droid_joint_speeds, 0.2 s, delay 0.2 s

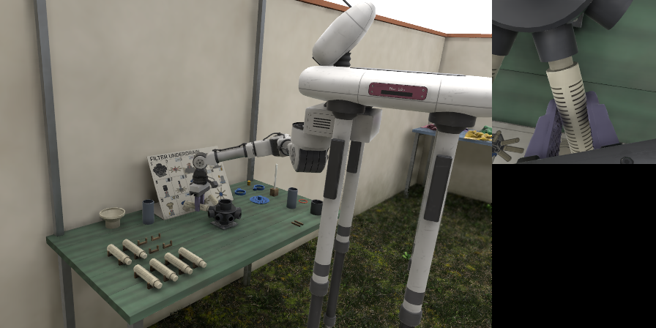R joints 59 84 -105 86 85 -75 23, 772 -157 56, 0 0 -100, -9 100 0, 26. Torso joints 666. Base. Camera -104 1204 744, 42 -87 -28, -89 -45 6

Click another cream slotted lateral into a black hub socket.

[0.15, 0.08, -0.06, 0.25, 0.01, 0.05, 0.10, 0.86, -0.004, 0.003, 0.000, 0.00]
